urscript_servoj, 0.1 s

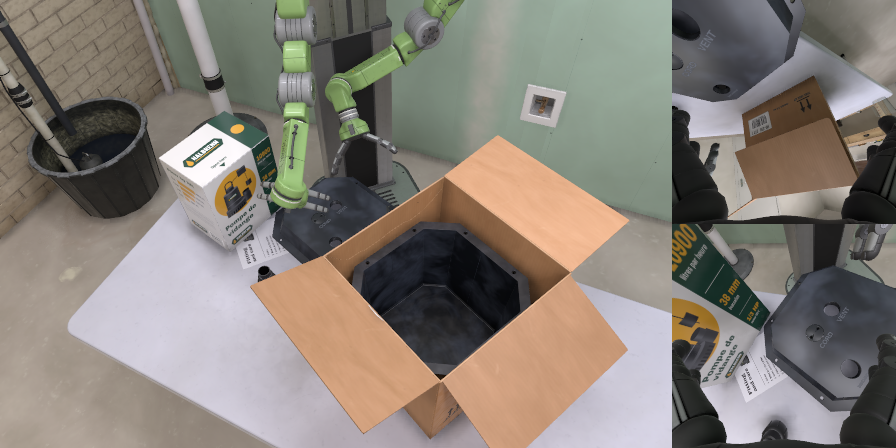R joints 22 -2 36 45 58 -156 -15, 304 -329 229, -61 10 -78, 43 87 -23, 126, tips 18 -100 128, 18 100 130, -18 101 129, -18 -102 129. L joints -89 -35 62 44 -19 -95 22, 267 -84 236, 72 5 -69, 19 95 26, 126, tips 19 101 127, 18 -101 129, -18 -101 129, -18 102 129. Torso joints 734. Camera 1373 -422 1387, -62 12 -78, 30 95 -9
servoj([0.3916, -0.0385, 0.6207, 0.7903, 1.0171, -2.7311, -0.2689]) # right
rq_move(0) # right
set_thumb([0.018, -0.100, 0.128]) # right
set_index([0.018, 0.100, 0.130]) # right
set_middle([-0.018, 0.101, 0.129]) # right
set_ring([-0.018, -0.102, 0.129]) # right
servoj([-1.5527, -0.6026, 1.0817, 0.7749, -0.3230, -1.6623, 0.3919]) # left
rq_move(0) # left
set_thumb([0.019, 0.101, 0.127]) # left
set_index([0.018, -0.101, 0.129]) # left
set_middle([-0.018, -0.101, 0.129]) # left
set_ring([-0.018, 0.102, 0.129]) # left
set_torso([0.734])

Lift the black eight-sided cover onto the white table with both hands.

servoj([0.3926, -0.0394, 0.6290, 0.7843, 1.0197, -2.7347, -0.2670]) # right
set_thumb([0.018, -0.102, 0.127]) # right
set_index([0.018, 0.102, 0.129]) # right
set_middle([-0.018, 0.102, 0.128]) # right
set_ring([-0.018, -0.103, 0.128]) # right
servoj([-1.5508, -0.6138, 1.1040, 0.7607, -0.3266, -1.6573, 0.3910]) # left
set_thumb([0.019, 0.102, 0.127]) # left
set_index([0.018, -0.102, 0.128]) # left
set_middle([-0.018, -0.102, 0.128]) # left
set_torso([0.707])
